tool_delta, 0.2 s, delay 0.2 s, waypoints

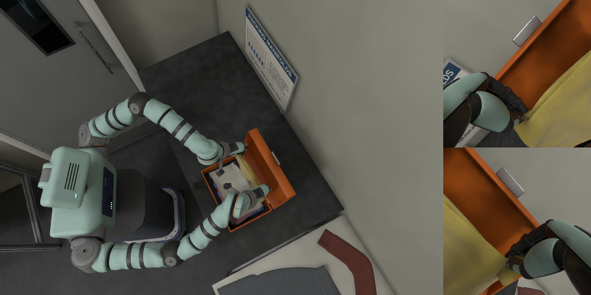R 84 1067 185, 15 99 7, 88 -16 44, 0, tips 12 38 103, 19 46 105, 4 45 105. L 2 1066 345, 14 99 7, -88 16 -45, 0, tips 8 -40 101, 17 -44 104, 3 -53 104. Base. Camera 1319, -7 94 33, 100 7 0

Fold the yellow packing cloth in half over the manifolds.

R501507508500500500500t504522489i498483491m500491494 L499492508501500500500t508482490i499515492m500507497 B500500499
